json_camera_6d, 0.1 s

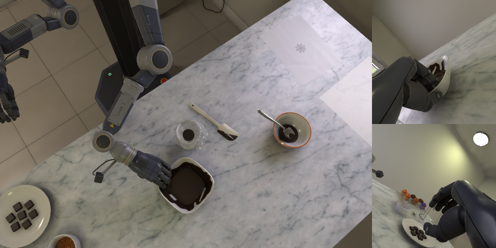R -540 -28 893, 30 90 31, 22 25 -94, 32, tips 15 23 124, 21 70 126, 4 70 125, -13 71 122, -28 73 110. L -79 196 945, 46 52 72, -75 -20 63, 1, tips 16 -38 124, 22 -55 125, 4 -51 124, -12 -52 121, -27 -55 109. Camera 1003, -1 -35 -94
{"right": {"position": [-0.540, -0.028, 0.893], "rotation": [0.930, -0.347, 0.122, 0.217, 0.251, -0.943], "gripper": 0.032, "thumb": [0.015, 0.023, 0.124], "index": [0.021, 0.070, 0.126], "middle": [0.004, 0.070, 0.125], "ring": [-0.013, 0.071, 0.122], "little": [-0.028, 0.073, 0.110]}, "left": {"position": [-0.079, 0.196, 0.945], "rotation": [-0.476, 0.826, -0.300, -0.751, -0.205, 0.628], "gripper": 0.001, "thumb": [0.016, -0.038, 0.124], "index": [0.022, -0.055, 0.125], "middle": [0.004, -0.051, 0.124], "ring": [-0.012, -0.052, 0.121], "little": [-0.027, -0.055, 0.109]}}

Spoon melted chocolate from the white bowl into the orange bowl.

{"right": {"position": [-0.540, -0.028, 0.893], "rotation": [0.930, -0.347, 0.122, 0.218, 0.251, -0.943], "gripper": 0.032, "thumb": [0.015, 0.023, 0.125], "index": [0.021, 0.070, 0.126], "middle": [0.004, 0.070, 0.125], "ring": [-0.013, 0.070, 0.122], "little": [-0.028, 0.072, 0.110]}, "left": {"position": [-0.043, 0.202, 0.943], "rotation": [-0.438, 0.845, -0.306, -0.768, -0.174, 0.617], "gripper": 0.000, "thumb": [0.016, -0.063, 0.112], "index": [0.020, -0.040, 0.119], "middle": [0.004, -0.048, 0.122], "ring": [-0.012, -0.049, 0.120], "little": [-0.026, -0.054, 0.109]}}
